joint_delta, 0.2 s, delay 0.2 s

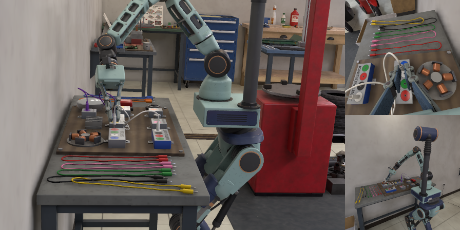R joints 9 34 38 108 36 39 -105, 439 354 107, -11 68 -73, 99 17 1, 11. Torso joints 306. Base. Camera 440 2002 548, -12 -96 -25, -99 11 5

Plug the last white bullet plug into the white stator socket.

R502514501506500485488489 B500500500
